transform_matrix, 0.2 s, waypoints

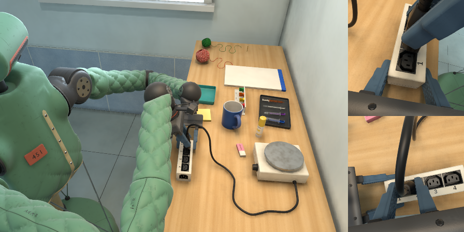R 555 240 91, 44 14 -89, 28 -96 -1, 29. L 543 271 26, 22 -76 -62, -96 -28 0, 50. Base. Camera 774 -423 780, -29 71 -64, 93 37 0
right matrix: 0.851 0.284 0.442 0.555 0.249 -0.959 0.136 0.240 0.462 -0.005 -0.887 0.091; gripper: 0.029
left matrix: 0.169 -0.961 0.220 0.543 -0.592 -0.278 -0.757 0.271 0.788 -0.002 -0.616 0.026; gripper: 0.050
base: 0.000 0.000 0.000

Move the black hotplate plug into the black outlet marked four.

right matrix: 0.851 0.283 0.442 0.568 0.249 -0.959 0.134 0.197 0.461 -0.004 -0.887 0.092; gripper: 0.000
left matrix: 0.170 -0.961 0.219 0.543 -0.592 -0.278 -0.757 0.270 0.788 -0.001 -0.616 0.024; gripper: 0.040
